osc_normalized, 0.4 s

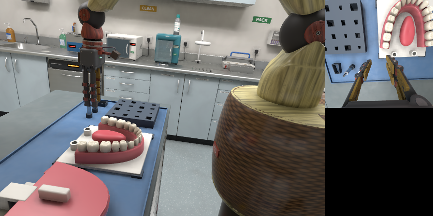R 635 -141 128, -1 1 -100, 11 99 1, 48. Base. Camera 415 565 404, -4 -92 -38, -100 0 10

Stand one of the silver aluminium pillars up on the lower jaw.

[0.251, -0.440, -0.034, 0.000, 0.000, 0.000, 0.59, 0.000, 0.000, 0.000]
